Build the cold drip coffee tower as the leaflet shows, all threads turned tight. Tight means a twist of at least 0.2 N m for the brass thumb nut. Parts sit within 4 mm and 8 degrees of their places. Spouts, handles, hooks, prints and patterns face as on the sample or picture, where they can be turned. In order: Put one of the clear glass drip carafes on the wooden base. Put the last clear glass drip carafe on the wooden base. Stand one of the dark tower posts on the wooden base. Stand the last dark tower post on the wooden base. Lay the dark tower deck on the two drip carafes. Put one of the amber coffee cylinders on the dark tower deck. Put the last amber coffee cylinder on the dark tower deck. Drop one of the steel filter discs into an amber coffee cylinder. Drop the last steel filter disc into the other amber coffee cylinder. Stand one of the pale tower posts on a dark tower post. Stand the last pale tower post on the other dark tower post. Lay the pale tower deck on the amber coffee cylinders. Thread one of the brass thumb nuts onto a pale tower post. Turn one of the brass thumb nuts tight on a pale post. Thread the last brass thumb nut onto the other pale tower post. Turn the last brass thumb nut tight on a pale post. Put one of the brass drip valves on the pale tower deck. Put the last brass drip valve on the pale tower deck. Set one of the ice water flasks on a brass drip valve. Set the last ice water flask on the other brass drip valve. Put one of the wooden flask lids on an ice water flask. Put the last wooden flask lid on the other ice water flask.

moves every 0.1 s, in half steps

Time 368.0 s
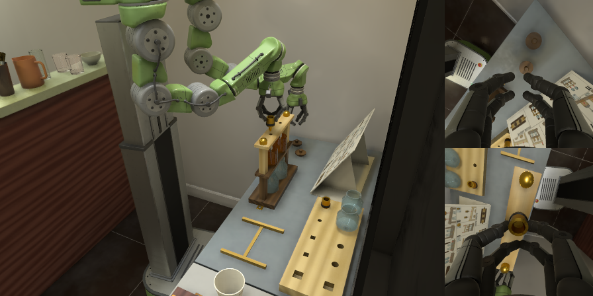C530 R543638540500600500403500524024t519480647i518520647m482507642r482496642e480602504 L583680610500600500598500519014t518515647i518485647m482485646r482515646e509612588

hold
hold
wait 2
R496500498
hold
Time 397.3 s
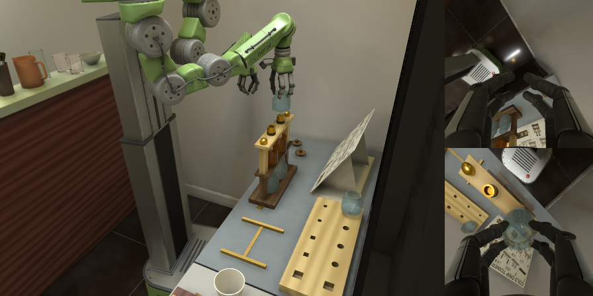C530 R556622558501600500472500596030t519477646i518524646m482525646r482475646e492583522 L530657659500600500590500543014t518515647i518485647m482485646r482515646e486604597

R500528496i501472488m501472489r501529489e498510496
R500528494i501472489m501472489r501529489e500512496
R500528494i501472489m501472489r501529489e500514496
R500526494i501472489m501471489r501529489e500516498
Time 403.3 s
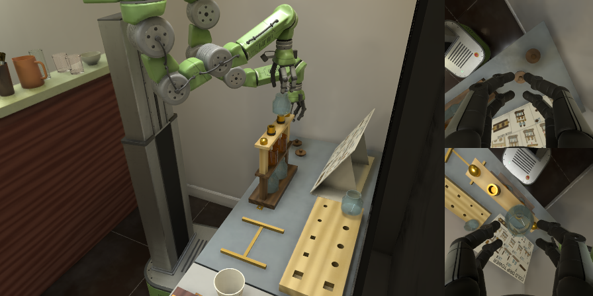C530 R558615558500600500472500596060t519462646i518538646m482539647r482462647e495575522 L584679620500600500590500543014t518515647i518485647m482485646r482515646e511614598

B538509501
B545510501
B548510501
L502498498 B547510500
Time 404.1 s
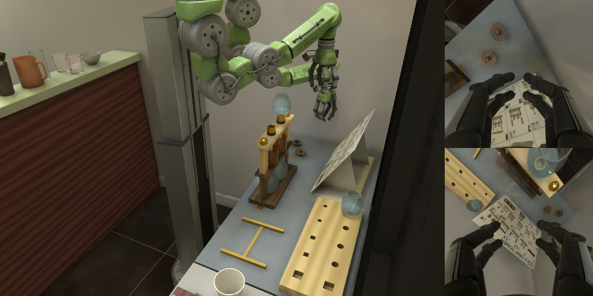C530 R595616554499600500472500596060t519462646i518538646m482539647r482462647e529575517 L620680616499600500590500544014t518515647i518485647m482485646r482515646e545614593

hold
hold
hold
hold
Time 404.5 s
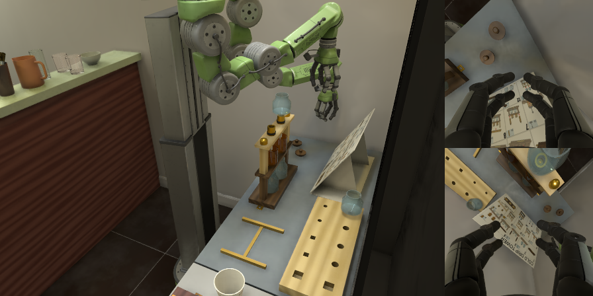C530 R595615554500600500472500596060t519462646i518538646m482539647r482462647e531575517 L620680616500600500590500544014t518515647i518485647m482485646r482515646e547614593

hold
hold
hold
hold
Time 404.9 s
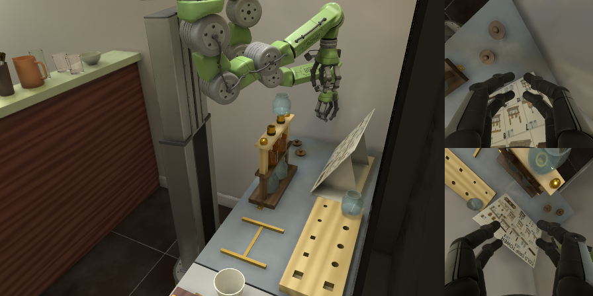C530 R596616554500600500472500596060t519462646i518538646m482539647r482462647e531575518 L621680616499600500590500544014t518515647i518485647m482485646r482515646e547614594

hold
hold
R501510480
R507526458
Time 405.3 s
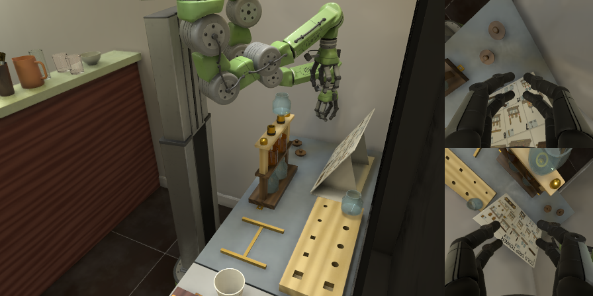C530 R596616553500600500472500596060t519462646i518538646m482539647r482462647e531576517 L621680616500600500590500544014t518515647i518485647m482485646r482515646e547614593

R514540436
R518548420
R518554414
R514554416
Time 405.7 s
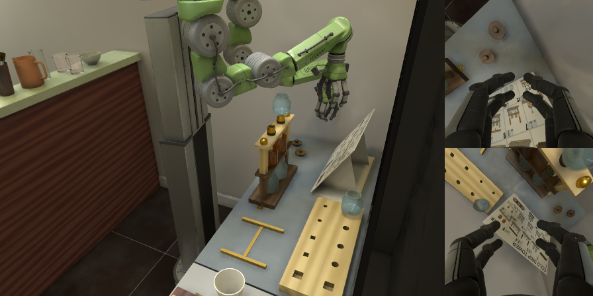C530 R600626537500600500472500596060t519462646i518538646m482539647r482462647e530583510 L621680616499600500590500544014t518515647i518485647m482485646r482515646e547614593

R514554414
R516554414
R518554416
R518554416
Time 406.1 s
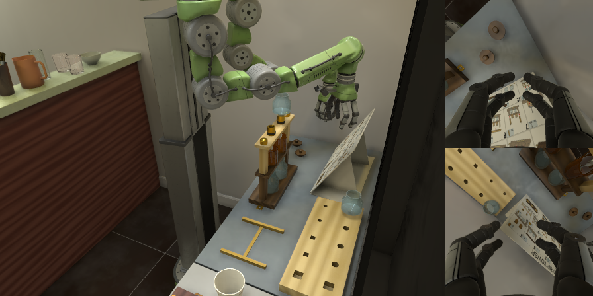C530 R604639519499600500472499596061t519462646i518538646m482539647r482462647e530590502 L621680616500600500590500544014t518515647i518485647m482485646r482515646e547614594

R518554414
R516554414e507518470
R516556416e509514470
R516560420
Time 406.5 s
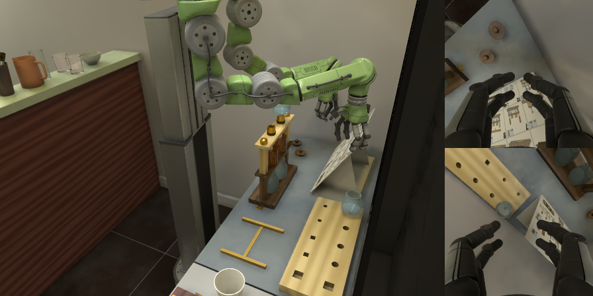C530 R608651500499600500472499596061t519462646i518538646m482539647r482462647e532594495 L621680616500600500590500544014t518515647i518485647m482485646r482515646e547614594

R512572434
R509584450
R505594466
R503598480
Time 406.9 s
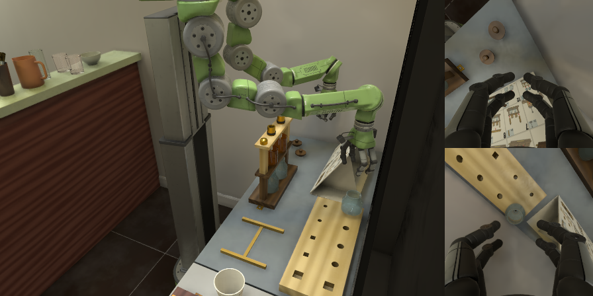C530 R611666490499600500472499596061t519462646i518538646m482539647r482461647e534600491 L621680616500600500590500544014t518515647i518485647m482485646r482515646e547614594

R500600488
R498598492
R498582496
R498566498
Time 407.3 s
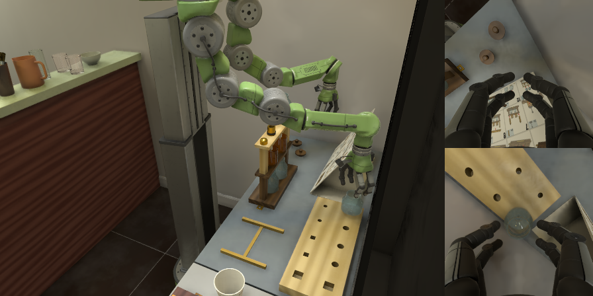C530 R612690487499600500472500596061t519462646i518538646m482539647r482461647e538606490 L621680616500600500590500544014t518515647i518485647m482485646r482515646e547614594

R496546500
R496526500
R496512500
hold
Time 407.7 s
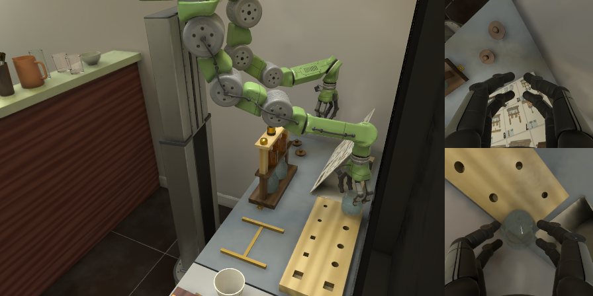C530 R611697487500600500472500596061t519462646i518538646m482539647r482461647e539607490 L621680616500600500590500544014t518515647i518485647m482485646r482515646e547614594

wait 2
R498498500
hold
R500498500
hold
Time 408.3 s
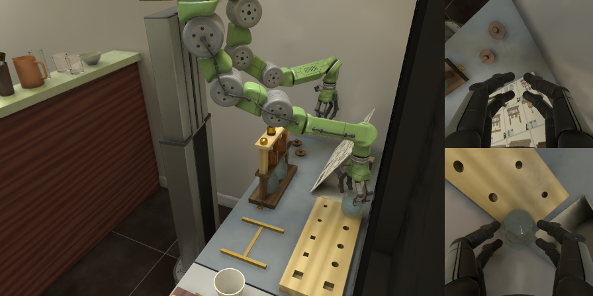C530 R612697487500600500472500596061t519462646i518538646m482539647r482461647e539607490 L621680616500600500590500544014t518515647i518485647m482485646r482515646e547614594

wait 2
Rt500505500i500495500m500495500r500505500
hold
Ri500495500m500495500r500505500
Rt500504500i500495500m500495500r500505500
Rt500504500i500495500m500495500r500505500
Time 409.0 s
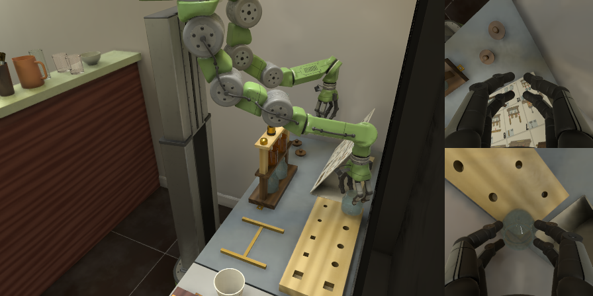C530 R612697487500600500472500596050t519467646i518533646m482533647r482467647e539607490 L621680616500600500590500544014t518515647i518485647m482485646r482515646e547614594

Rt500504500i500495500m500495500r500505500
Rt500504500i500495500m500495500r500505500
Rt500504500i500495500m500495500r500505500
Rt500504500i500495500m500495500r500500499
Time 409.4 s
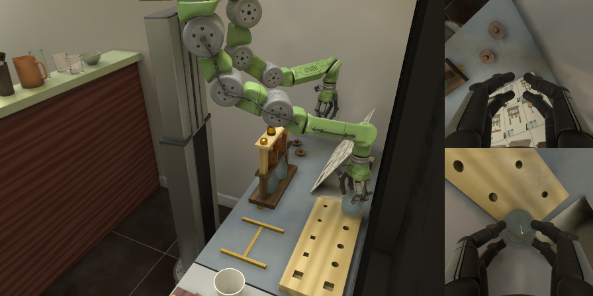C530 R612697487500600500472500596039t519472646i518527646m482528647r482471647e539607490 L621680616500600500590500544014t518515647i518485647m482485646r482515646e547614594

Rt500504501i500495501m500500499r500500499
Rt500504500i500495500m500500499
Rt500499500i500495500
Rt500504499i500494498m500493499r500506499
Rt500512496i500483494m500481495r500517496
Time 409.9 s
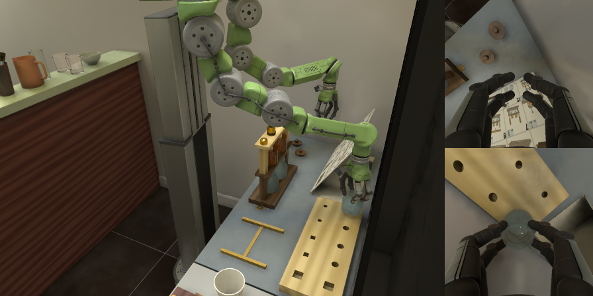C530 R612697487500600500472500596031t519475647i518522647m482527646r482470646e539607490 L621680616500600500590500544014t518515647i518485647m482485646r482515646e547614594

Rt500520493i500474489m500472491r500528491
Rm500475491
Rt499513496i500481493m500480494r500521494
hold
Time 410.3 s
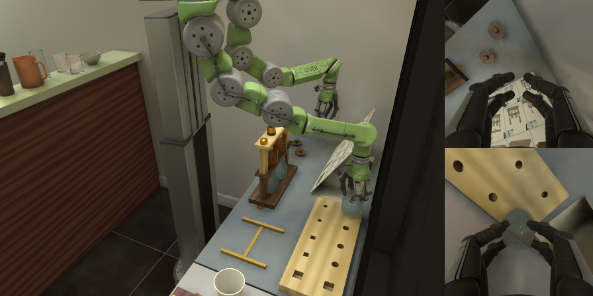C530 R612697487500600500472500596027t519477646i518521646m482525646r482472646e539607490 L621680616500600500590500544014t518515647i518485647m482485646r482515646e547614594

hold
R498474500 L501498480
R498446500e488486500 L503498460
R498420502500502498500t499514495i500480492m500478492r500522493 L505498442
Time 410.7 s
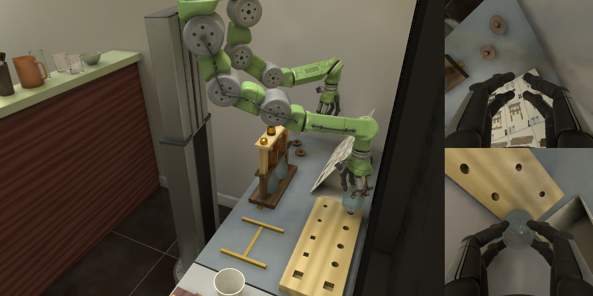C530 R612690487500600500472500596027t519477646i518521646m482526646r482472646e538606490 L622680610499600500590500544014t518515647i518485647m482485646r482515646e547614592

R498402506 L508498434
R498394510t499516494i500477490m500475491r500525491 L506500440500500498500
R502392514500502502500t499518493i500474489m500472489r500528490 L503498452
R502392516t499519492i500473488m500471488r500530489 L503498466
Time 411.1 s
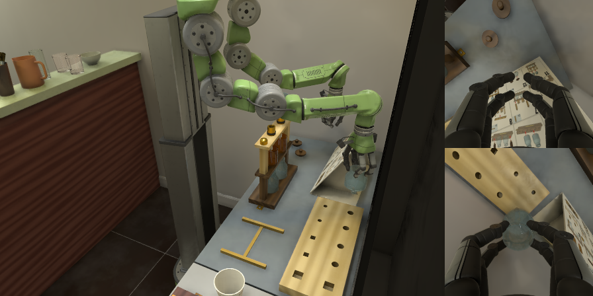C530 R612668490501600500474500596027t519478646i518520646m482525646r482472646e534602491 L624680598500600501590500544014t518515647i518485647m482485646r482515646e547614589

R502392516500502502500 L503498480
R500394516 L498500490
R500394516500504500500
R500392516
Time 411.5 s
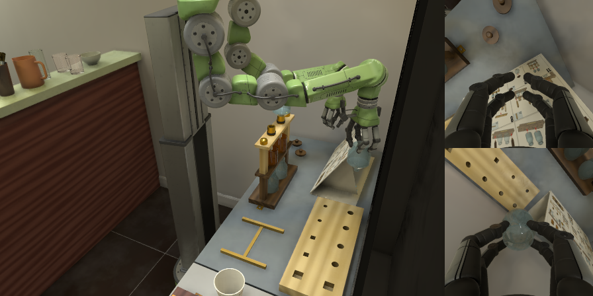C530 R613648493501600500476500597027t519478646i518521646m482525646r482472646e535594493 L624680597500600500590500544014t518515647i518485647m482485646r482515646e547614588

R500392516500502502500 L498496500
R502392516500502502500
R502396516500504502500
R500408516
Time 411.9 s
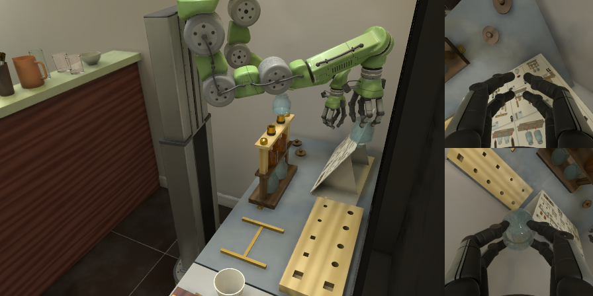C530 R613623497500600500478500598027t519478646i518521646m482525646r482472646e538582494 L624680597500600500590500544014t518515647i518485647m482485646r482515646e547614588

R500426512500502500500
R498448508
R496466504
hold
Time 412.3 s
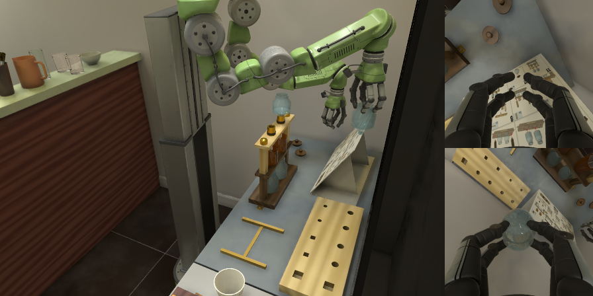C530 R613614499500600500479500598027t519478646i518521646m482525646r482472646e539574495 L624680597500600500590500544014t518515647i518485647m482485646r482515646e547614588

R498494498
hold
hold
R496498500
hold
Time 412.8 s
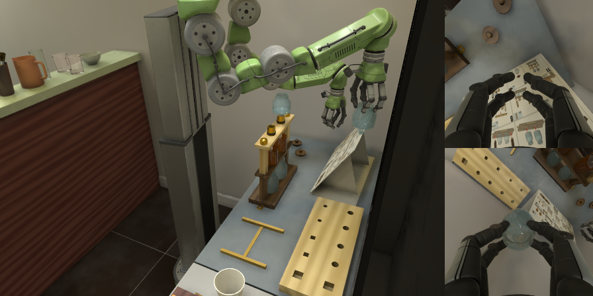C530 R614614498500600500479500598027t519478646i518521646m482525646r482472646e539573495 L624680597500600500590500544014t518515647i518485647m482485646r482515646e547614588

R494496500
hold
hold
R496498498
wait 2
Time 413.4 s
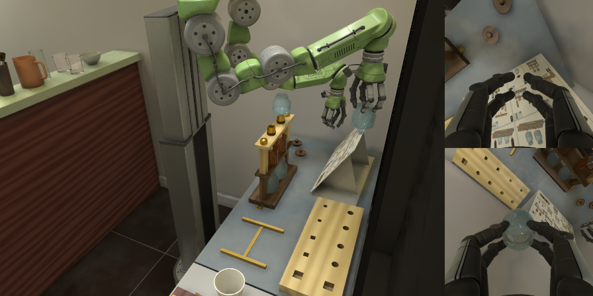C530 R613614498500600500479500598027t519478646i518521646m482525646r482472646e539574495 L624680597500600500590500544014t518515647i518485647m482485646r482515646e547614588

B498501498
B493505494
B484511488
B476517481
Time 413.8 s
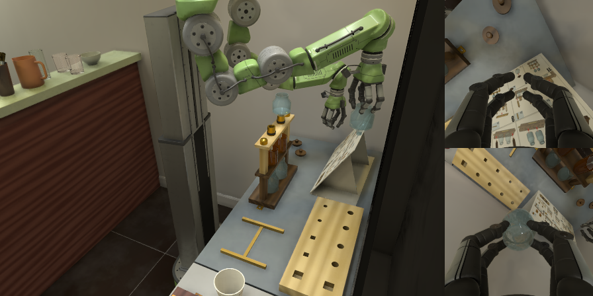C530 R611614498500600500480500598027t519478646i518521646m482525646r482472646e536574497 L623680596500600501591500542014t518515647i518485647m482485646r482515646e545614590

B468522474
Rt499518494i500474489 B462527468
L496498506 B456531464
B452534460
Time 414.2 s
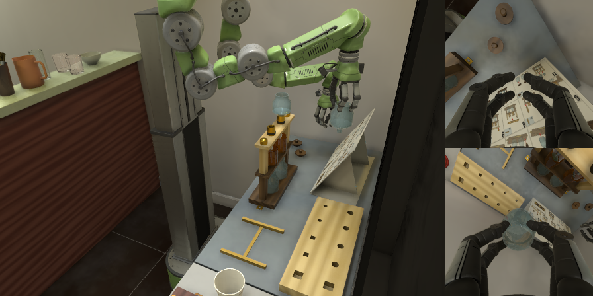C530 R594613504500600500489500599027t519478646i518521646m482525646r482472646e520574509 L615680601500600500594500534014t518515647i518485647m482485646r482515646e538614601

B448537457
B446539455
B445540454
B445540454
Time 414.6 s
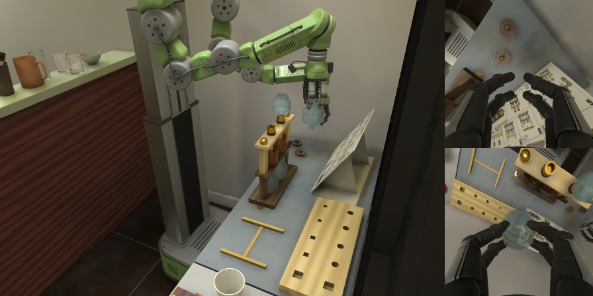C530 R572614514500600500503500600027t519478646i518521646m482525646r482472646e500574529 L606680606500600500598500521014t518515647i518485647m482485646r482515646e530614617

B446539455
B449537457
B452534460
B456531464
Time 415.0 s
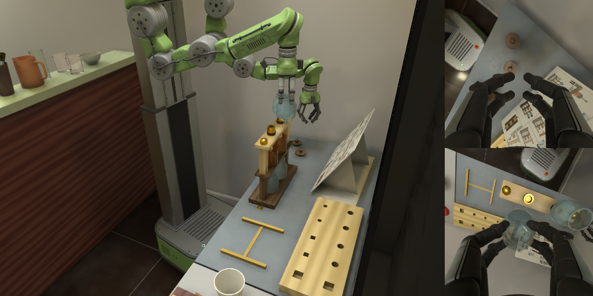C530 R552613527500600500516500599027t519478646i518521646m482525646r482472646e482574550 L598680614500600500600500508014t518515647i518485647m482485646r482515646e524614634

B463526470
B469522475
B476517480
B484511486
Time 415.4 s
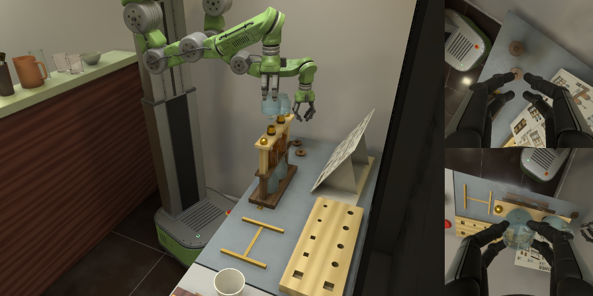C530 R541613536500600500524500597027t519478646i518521646m482525646r482472646e473574565 L594680619500600500600500500014t518515647i518485647m482485646r482515646e521614645

B493505494
hold
hold
hold
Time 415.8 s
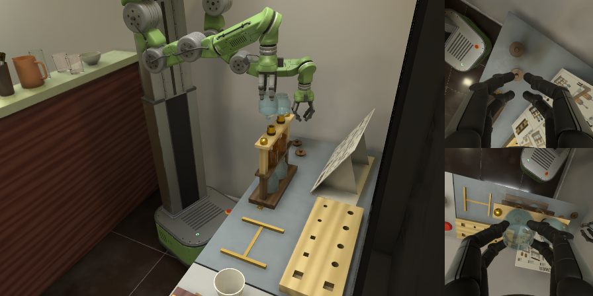C530 R540614536500600500525500597027t519478646i518521646m482525646r482472646e472574567 L593680619500600500600500499014t518515647i518485647m482485646r482515646e521614647

hold
hold
hold
R496496504
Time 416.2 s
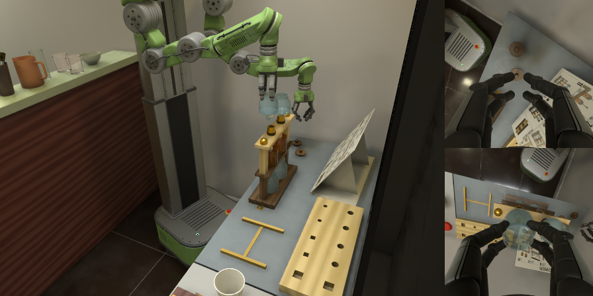C530 R539613537500600500525500597027t519478646i518521646m482525646r482472646e472574567 L593680620500600500600500499014t518515647i518485647m482485646r482515646e521614647

hold
hold
R506504492
R512510490500498500500
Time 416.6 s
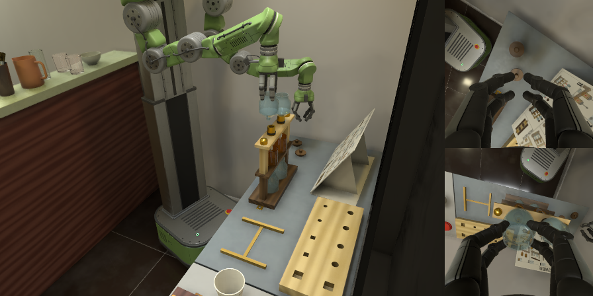C530 R540614536500600500525500597027t519478646i518521646m482525646r482472646e473574567 L593680619500600500600500499014t518515647i518485647m482485646r482515646e521614647

R508512494
R500512498
Rm500470487r500530488
R496500500
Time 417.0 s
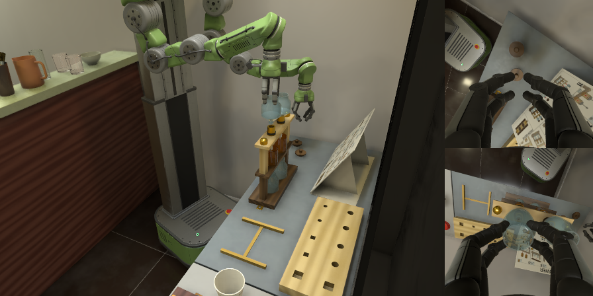C530 R542617535500600500524500597027t519478646i518521646m482525646r482472646e474575566 L593680619500600500600500499014t518515647i518485647m482485646r482515646e521614647

hold
hold
hold
hold
R496498502
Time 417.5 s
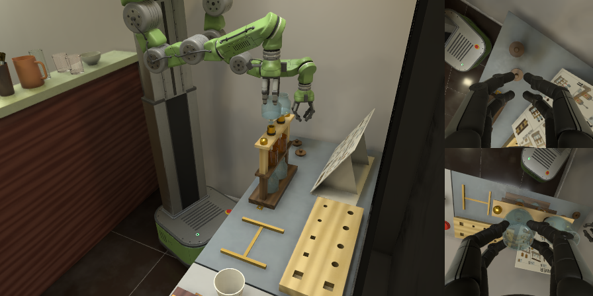C530 R542617535500600500524500597027t519478646i518521646m482525646r482472646e474576566 L593680619500600500600500499014t518515647i518485647m482485646r482515646e521614647

R496502502
R498506502
R498510502
R498508502
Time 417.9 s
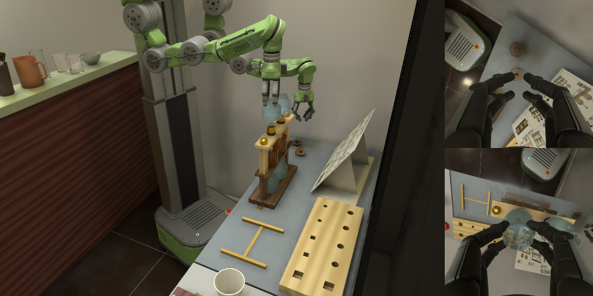C530 R542619535500600500524500597027t519478646i518521646m482525646r482472646e474577566 L593680619500600500600500499014t518515647i518485647m482485646r482515646e521614647

R498508502
R498508502
R496508502
R496508500
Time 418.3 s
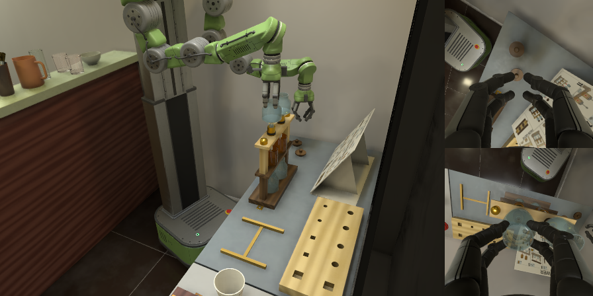C530 R543621535500600500524500597027t519478646i518521646m482525646r482472646e474578566 L593680619500600500600500499014t518515647i518485647m482485646r482515646e521614647

R496512500i500475490r500529488
R496518500
R496522500
R496524498
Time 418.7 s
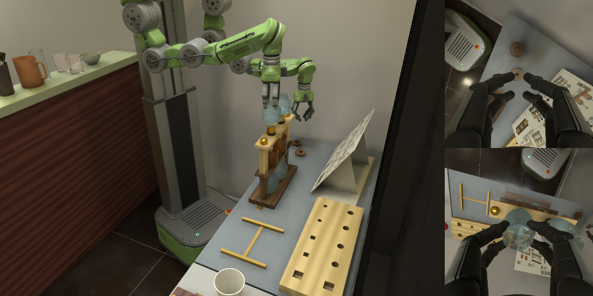C530 R542622536500600499524500597027t519478646i518521646m482525646r482472646e474579566 L593680620500600500600500499014t518515647i518485647m482485646r482515646e521614647

R496524498
R496524498
R494524498
R494524496
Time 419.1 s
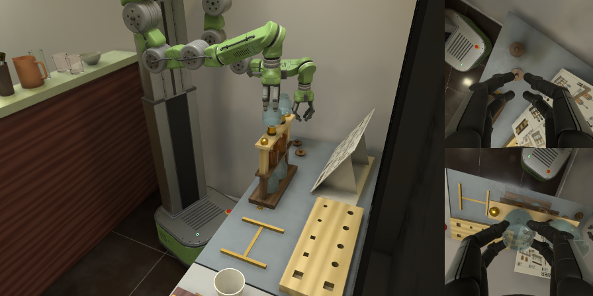C530 R543624535500600500524500597027t519478646i518521646m482525646r482472645e474581566 L593680620500600500600500499014t518515647i518485647m482485646r482515646e521614647

R496524496 L498498500
hold
R494520498t499519492i500472488m500472489r500528490
hold
hold
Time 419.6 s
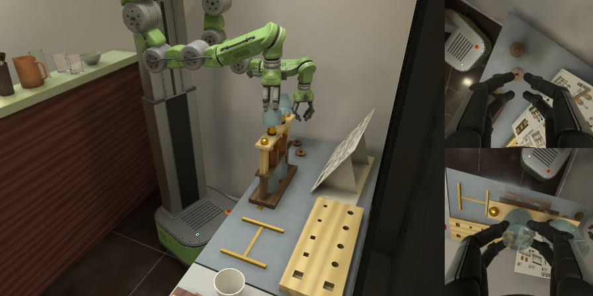C530 R543625535501600500524500597027t519478646i518521646m482525646r482472646e474581565 L593680620500600500600500499014t518515647i518485647m482485646r482515646e521614647

R492508502
R490498506
R494496504
hold
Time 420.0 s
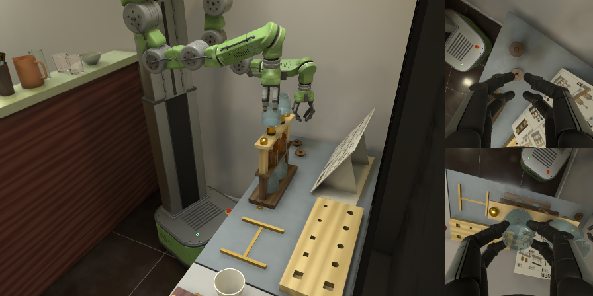C530 R542625535500600500524500597026t519478646i518520646m482525646r482472646e474581566 L593680619500600500600500499014t518515647i518485647m482485646r482515646e521614647

hold
hold
R496498502t500510497i500485495m500485496r500515496
Rt500501500i500499500m500499500r500501500
R496500500t500499500i500501500m500501500r500499500
